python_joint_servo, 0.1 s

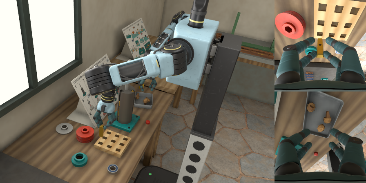R joints 77 65 -125 125 54 -57 -143, 295 -246 131, 0 0 -100, -81 -59 0, 44, tips 19 -30 131, 19 30 131, -19 30 131, -19 -30 131. L joints 75 43 -117 110 -119 71 -98, 359 205 131, -1 20 -98, -100 -8 0, 23, tips 19 20 131, 19 -20 131, -19 -15 129, -19 14 129. Torso joints 811. Base. Camera -81 1073 954, 26 -80 -53, -92 -37 11
right.servo_j([1.336, 1.132, -2.184, 2.178, 0.935, -0.996, -2.495])
right.gripper.move(0.044)
right.move_thumb(0.019, -0.030, 0.131)
right.move_index(0.019, 0.030, 0.131)
right.move_middle(-0.019, 0.030, 0.131)
right.move_ring(-0.019, -0.030, 0.131)
left.servo_j([1.307, 0.753, -2.049, 1.921, -2.070, 1.248, -1.703])
left.gripper.move(0.023)
left.move_thumb(0.019, 0.020, 0.131)
left.move_index(0.019, -0.020, 0.131)
left.move_middle(-0.019, -0.015, 0.129)
left.move_ring(-0.019, 0.014, 0.129)
torso.move(0.811)
base.move(0.000, 0.000, 0.000)

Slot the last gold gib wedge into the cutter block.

right.servo_j([1.335, 1.131, -2.184, 2.177, 0.934, -0.995, -2.495])
left.servo_j([1.328, 0.723, -1.932, 1.921, -1.907, 1.367, -1.356])
left.move_middle(-0.019, 0.001, 0.122)
left.move_ring(-0.019, -0.001, 0.122)
